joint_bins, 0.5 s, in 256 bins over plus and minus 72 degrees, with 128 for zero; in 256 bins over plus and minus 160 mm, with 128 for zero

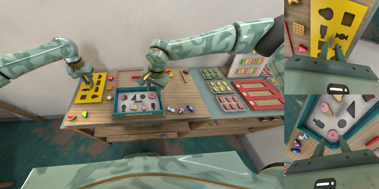R joints 109 25 -110 107 -111 86 -88, 448 -83 90, 0 0 -100, 61 79 0, 45. L joints 91 45 -89 85 116 -101 71, 556 282 65, 0 0 -100, 0 100 0, 22. Torso joints 285. Base. Camera 159 -5 488, 56 -4 -83, -7 -100 0

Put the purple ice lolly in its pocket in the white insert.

133 167 118 165 116 127 138 66 128 128 128 128 128 128 128 51 128 128 128 128
